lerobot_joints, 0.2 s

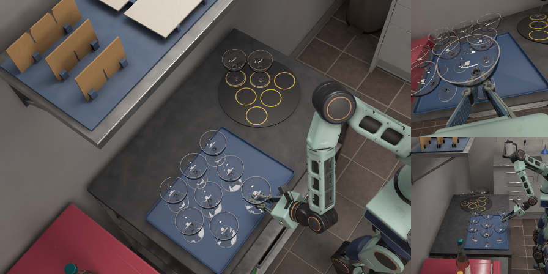R joints -25 53 47 134 57 -78 153, 368 350 91, 77 16 -62, 20 -98 0, 8. Torso joints 434. Camera -47 771 1623, 41 -26 -88, -67 -73 -9
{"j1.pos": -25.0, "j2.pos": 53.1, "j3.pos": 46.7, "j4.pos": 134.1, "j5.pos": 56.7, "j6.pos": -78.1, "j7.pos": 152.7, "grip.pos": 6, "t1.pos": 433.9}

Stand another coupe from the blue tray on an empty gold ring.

{"j1.pos": -21.6, "j2.pos": 50.8, "j3.pos": 46.7, "j4.pos": 138.4, "j5.pos": 59.7, "j6.pos": -79.9, "j7.pos": 157.1, "grip.pos": 4, "t1.pos": 434.0}
